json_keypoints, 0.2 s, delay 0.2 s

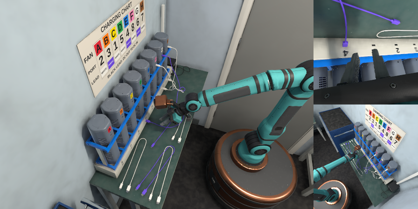R 628 331 887, 59 42 -69, -58 81 -1, 26. Camera 308 947 1833, 33 -57 -75, -87 -50 0
{"arm": {"points": [556.5, 281.4, 969.8, 640.9, 312.6, 887.2, 614.3, 349.8, 886.8]}}

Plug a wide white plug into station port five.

{"arm": {"points": [535.8, 253.4, 973.5, 600.2, 315.6, 890.4, 561.0, 339.3, 890.4]}}
